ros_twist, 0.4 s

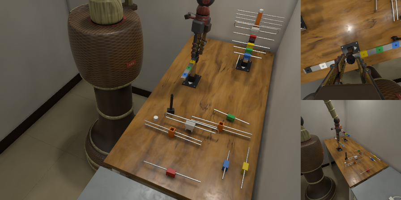R 394 282 189, -2 -1 -100, 12 -99 1, 39. Base. Camera 1010 -637 851, -53 51 -68, 69 72 0

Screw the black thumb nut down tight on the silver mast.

twist: {linear: {x: 0.000, y: -0.001, z: 0.001}, angular: {x: 0.02, y: 0.03, z: 2.03}}
gripper: {position: 0.039}
cmd_vel: {linear: {x: 0.000, y: 0.000}, angular: {z: 0.000}}
